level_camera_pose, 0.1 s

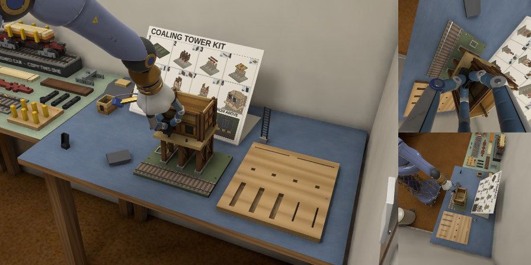R -81 573 892, 16 91 38, 38 -41 83, 13, tips 0 -6 145, 16 9 146, -17 9 146. Base. Camera 733, 1 56 83, 100 -1 0
R480643473516591538538459583013t500500500i500500500m500500500 B500500500

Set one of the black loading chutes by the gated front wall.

R480644474516591538537459583000t500505497i488496495m512496495
